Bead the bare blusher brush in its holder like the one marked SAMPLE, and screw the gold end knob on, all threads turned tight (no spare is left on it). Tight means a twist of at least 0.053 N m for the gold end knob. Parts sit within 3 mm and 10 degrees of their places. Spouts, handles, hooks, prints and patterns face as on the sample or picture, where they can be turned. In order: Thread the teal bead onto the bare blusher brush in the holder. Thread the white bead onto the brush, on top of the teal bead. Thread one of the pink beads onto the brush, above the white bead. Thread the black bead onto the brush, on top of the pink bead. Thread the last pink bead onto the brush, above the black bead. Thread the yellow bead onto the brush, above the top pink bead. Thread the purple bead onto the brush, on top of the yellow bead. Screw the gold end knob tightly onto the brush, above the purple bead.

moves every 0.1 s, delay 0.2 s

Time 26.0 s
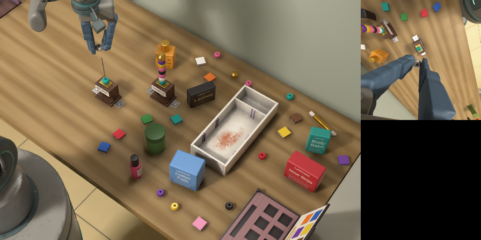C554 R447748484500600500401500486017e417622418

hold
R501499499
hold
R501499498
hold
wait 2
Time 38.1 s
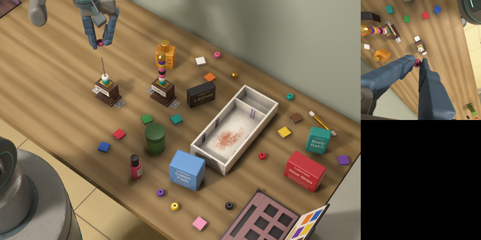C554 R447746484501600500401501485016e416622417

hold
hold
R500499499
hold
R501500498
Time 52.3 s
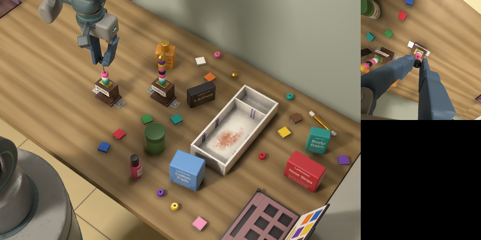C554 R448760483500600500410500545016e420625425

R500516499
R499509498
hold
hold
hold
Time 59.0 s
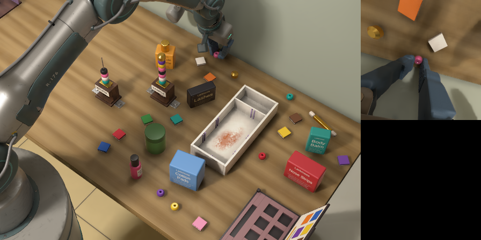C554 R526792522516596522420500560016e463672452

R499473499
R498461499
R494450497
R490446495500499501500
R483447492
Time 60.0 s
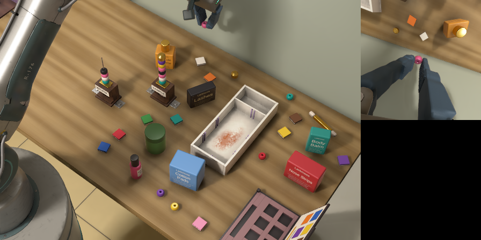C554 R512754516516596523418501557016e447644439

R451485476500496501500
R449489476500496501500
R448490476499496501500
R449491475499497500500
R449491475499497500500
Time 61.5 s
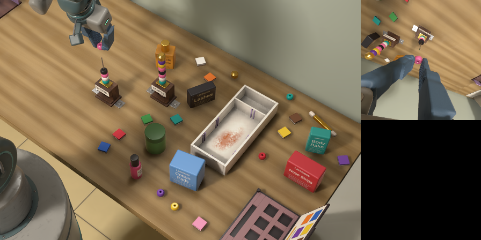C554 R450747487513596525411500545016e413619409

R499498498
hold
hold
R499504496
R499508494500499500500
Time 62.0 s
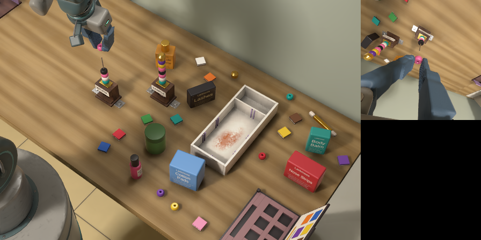C554 R450747487513596525411500545016e413619409

R499510494
R499509497
R499508498
R500507499
R500506499
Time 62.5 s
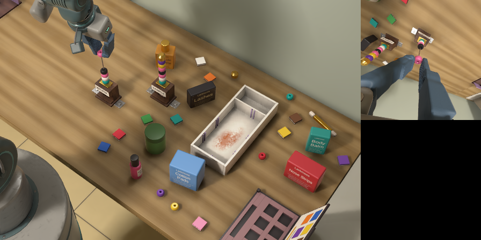C554 R449752486512596525410500545016e414619412

R500506499
R499508499
R500511499
R500514499
R500516499
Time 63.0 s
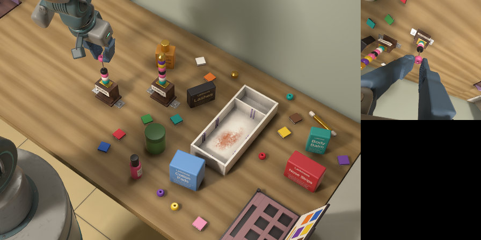C554 R449756486512596525410500545016e416621415

R499515499
R499512499
R500506498
R500502498
hold
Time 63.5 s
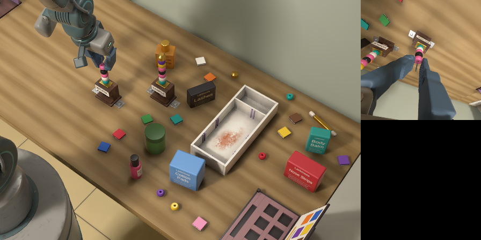C554 R449763486512596525410500545016e418623421

hold
R500498500500500500516
hold
R499499499
hold
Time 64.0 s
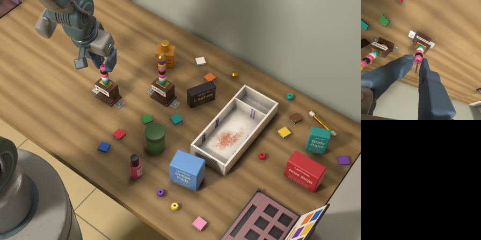C554 R450763486512596525410500545032e418623421

R499498499
R499493499
R498487500
R498474500
R500463498
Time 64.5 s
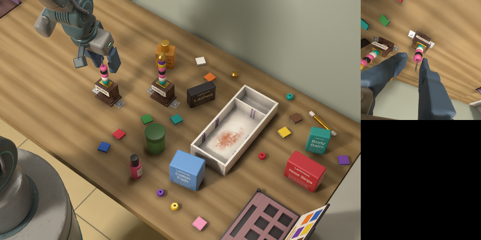C554 R449761486512596525411500545032e417622419

R504456491499498500500
R509458481498496501500
R516473468498494501500
R522492455497493501500
R525505449496491501500
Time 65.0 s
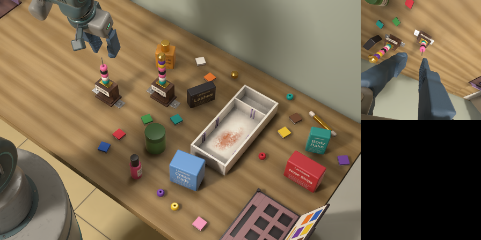C554 R452743479510597524408500540032e411617402

R525508448495490501500
R525510448495489501500
R525510447494488501500
R527510449494488500500
R529511450494488500500
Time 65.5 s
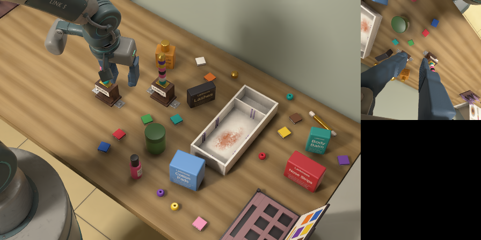C554 R465747453503598519402499522032e413616395

R531511451494488500500
R532511451493488499500
R531510451493488499500
R528510449493488499500
R525511448494489499500
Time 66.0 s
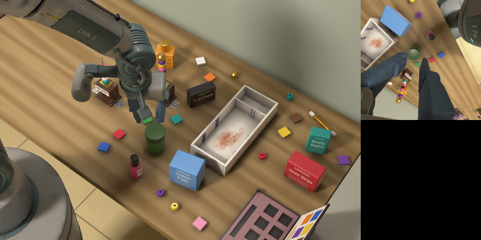C554 R480752429500599511400499501032e422618394

R521514448494490499500
R518521450495491498500
R514530454495491498500
R509541464496493499500
R505548476496494499500
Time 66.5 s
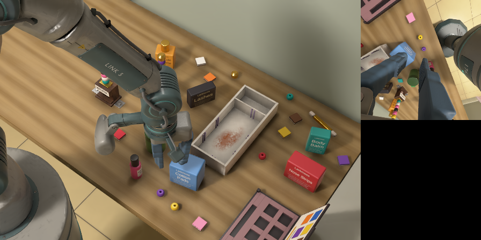C554 R490761404499600504402500483032e434621391

R502549487
R500543495
R499531499
R498519500
R498508500
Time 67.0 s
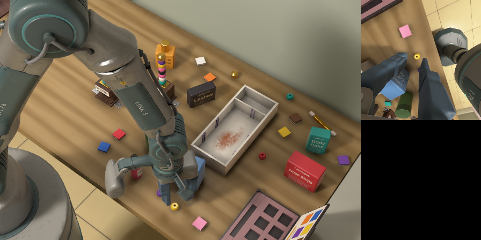C554 R492783397499600500403500477032e456631392

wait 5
R499499500
hold
hold
R499503500500499500500
R498508500
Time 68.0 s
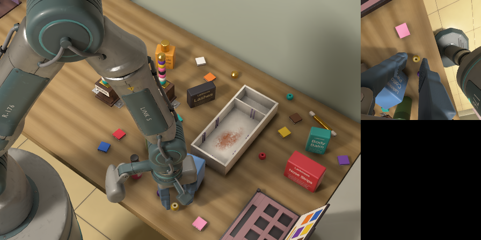C554 R492786397500600500403500477032e458632393

R499512500
R500513500
R501511501
R501508501
R501504501
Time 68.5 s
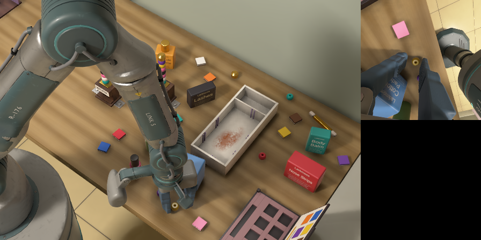C554 R492792397500600500403500477032e463636393

R500502500
hold
hold
R498500500500500500482
hold
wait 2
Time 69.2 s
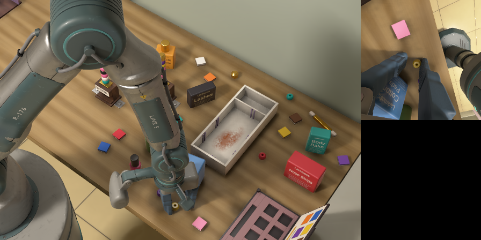C554 R493793398500600500403500477032e465638394

hold
R498500500500500500496
R498499499
R498494499
R499487500
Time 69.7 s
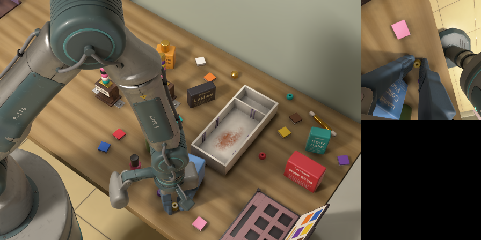C554 R493793397500600500403500477016e465637394

R499473500
R499460500
R498449502500501500500
R497444506500503500500
R495445516500504500500
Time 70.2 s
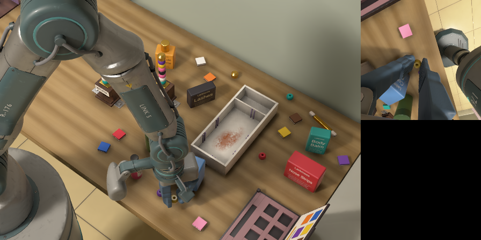C554 R492778398500600500403500477016e451628392

R492451527500506500500
R488462539500507500500
R483472547500508500500
R478481552501509500500
R474486553501510501500
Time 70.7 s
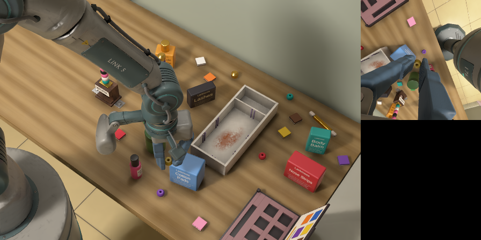C554 R488756413501600499401501488016e429619394

R471489551502510501500
R468490550502510501500
R465489548502511500500
R464489547501512500500
R466489549501511501500
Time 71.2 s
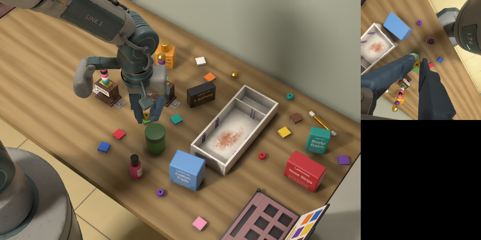C554 R474750438501600499400501506016e420618399

R470490551501511501500
R472490552501511501500
R472490552502510501500
R472490552502509501500
R472492551501508501500
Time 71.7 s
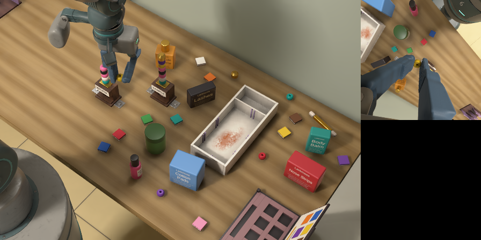C554 R459745464501600499403501525016e416618406

R475500546501507501500
R480507538501505501500
R488512523501504501500
R495512509
R499508501
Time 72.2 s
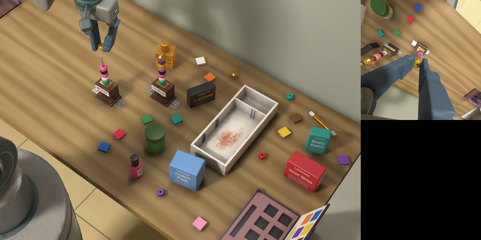C554 R449746485500600499407501536016e417622418

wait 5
R500499498
hold
R500499498
hold
hold
R500503496
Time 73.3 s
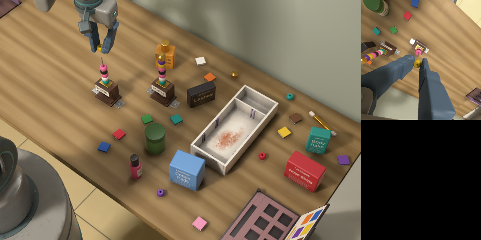C554 R449748485500600500407500537016e417622419

R499507494
R499509494
R499508496
R500507498
R500507499
R500506499
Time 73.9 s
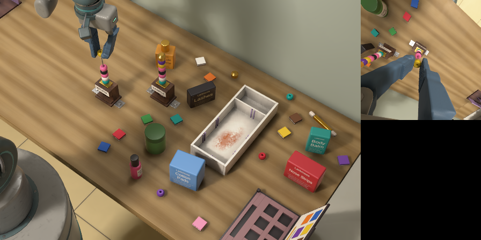C554 R448752483500600500407500537016e418623421

R499507499
R499509499
R500512499
R500513499
R500512499
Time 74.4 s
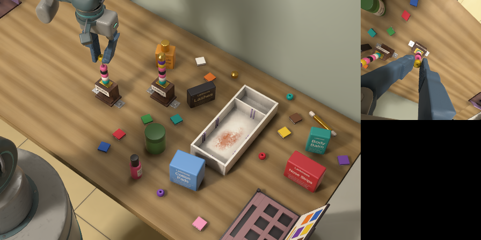C554 R448757483500600500407500537016e420625424

R499507498
hold
hold
R500499499
R500499499500500500516
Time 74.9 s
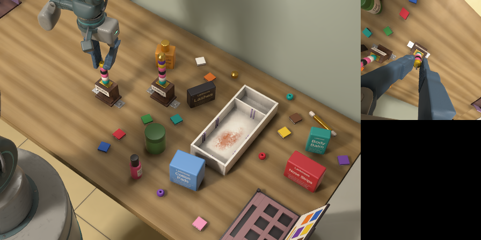C554 R448761483500600500407500537016e421626426

hold
hold
hold
hold
hold
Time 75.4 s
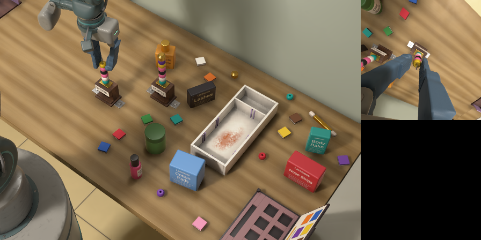C554 R448761483500600500407500537032e421626426

R500498499
R499494499
R498487500
R498474499
R501465494
R511470477
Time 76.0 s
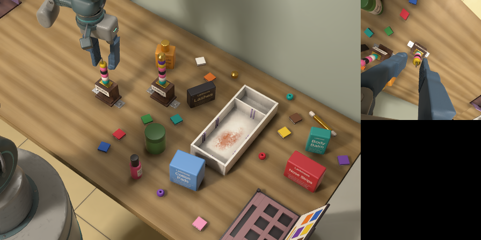C554 R448756483500600500407500537032e419624423

R521484459
R526495448
R526498446
R525498446
R525498445
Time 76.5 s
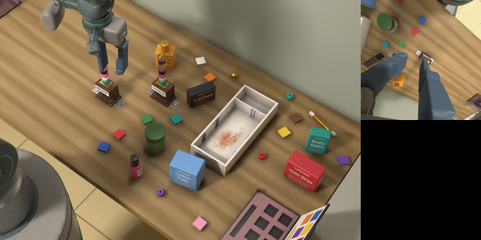C554 R457748464499600501407499537032e417619407

R526499445
R526500446
R526502446
R526504446
R526510448
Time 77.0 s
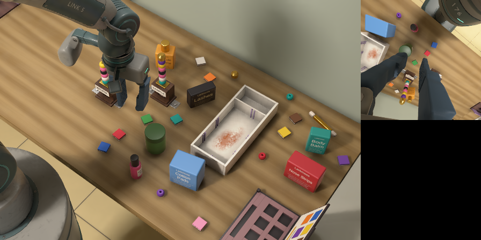C554 R470748437499600501407499537032e416617396

R525518451
R522530456
R517539462
R512548472
R507552481
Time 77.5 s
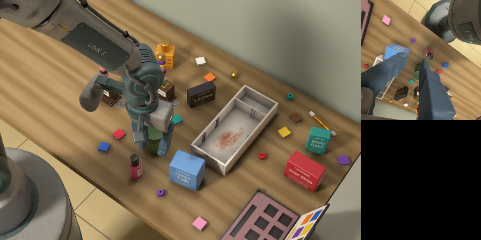C554 R481760414499600501407499537032e428619394

R503551489
R500545495
R499532498
R498519500
R499508500
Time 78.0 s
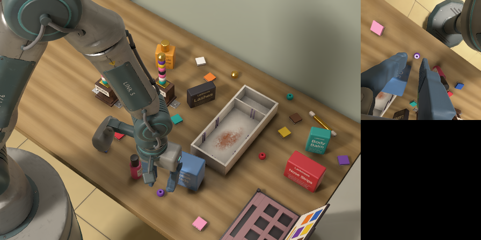C554 R483783408499600500407499537032e452630399

R499502500500500499500
hold
hold
hold
hold
R498499500
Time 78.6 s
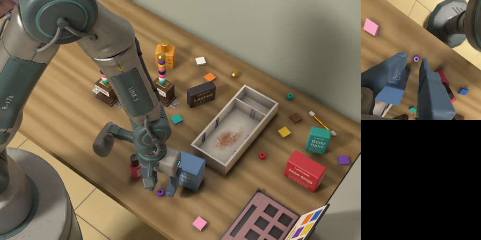C554 R483786408500600500407500537032e454631400

R498499501
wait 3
R498503499
R498507499
R499511499
R500513499
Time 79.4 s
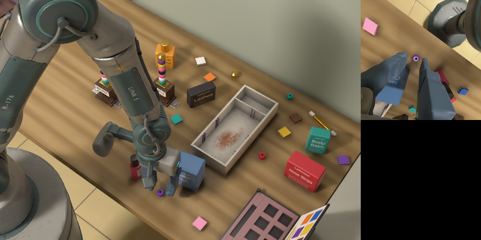C554 R483787408500600500407500537032e456632401

R501511499
R501508499
R500505499
R499503499
hold
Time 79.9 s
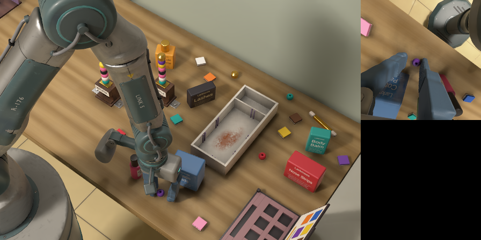C554 R484792408500600500407500537032e461636402

hold
R500499500500500500482
hold
hold
hold
hold
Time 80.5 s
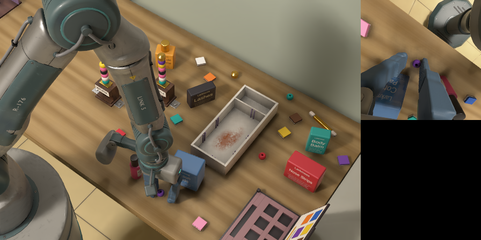C554 R484793408500600500407500537026e461636402

R498499500500500500495
hold
hold
R499497500500500499507
R499491500
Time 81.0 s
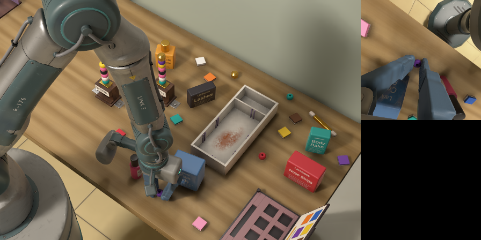C554 R484793408500600500407500537016e461636402

R499480500
R499467500
R498455501
R497447502
R495445509
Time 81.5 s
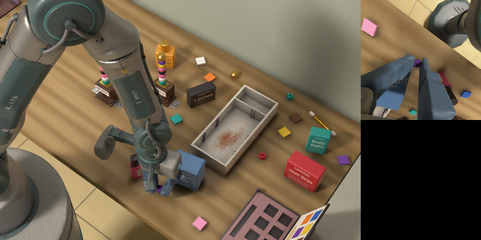C554 R484783408501600500407501537016e449628398

R492447519
R486455530
R480464539
R476475546
R475482550501500501500
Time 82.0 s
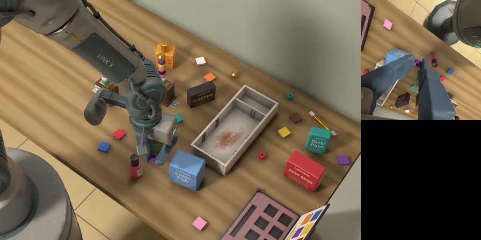C554 R480758417501600499407501537016e424618395

R474486552
R474488552
R474488552
R474488552
R474488553
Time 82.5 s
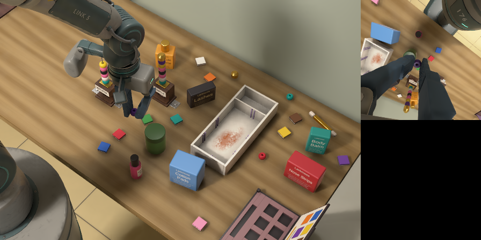C554 R468750442501600499407501537016e417617400

R474488553
R474489552
R474490552
R476495549
R479502543
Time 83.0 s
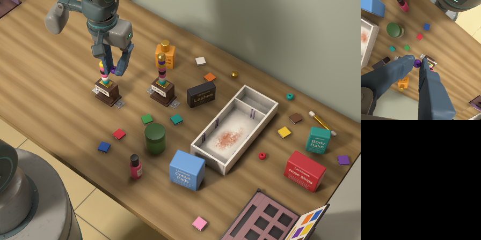C554 R456744469501600499407501537016e416619409

R485509531
R492512515
R497511504
hold
hold
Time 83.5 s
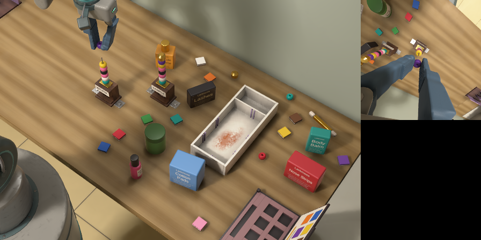C554 R448747485500600499407501537016e417622419

hold
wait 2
R501499498
hold
hold
R500499499
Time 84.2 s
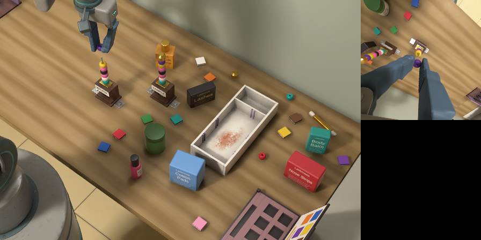C554 R449748485500600500407500537016e417622419

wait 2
R499503496
R498508494
R498510494
R499509497
R500507498
R500506499
